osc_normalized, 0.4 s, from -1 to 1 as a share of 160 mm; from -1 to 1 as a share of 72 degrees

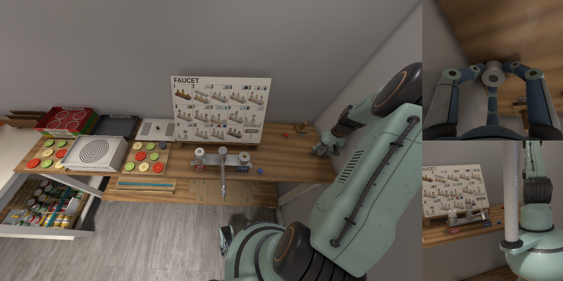R 367 -418 24, -2 -10 -99, 83 56 -7, 36, tips 0 -24 146, 23 14 146, -23 13 146. Base. Camera 43 202 689, 56 -7 -82, -12 -99 0

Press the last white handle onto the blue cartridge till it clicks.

[-0.003, 0.026, 0.052, 0.000, 0.000, 0.000, 0.73, 0.000, 0.026, -0.011, -0.028, -0.016, -0.014, 0.033, -0.021, -0.020, 0.000, 0.000, 0.000]
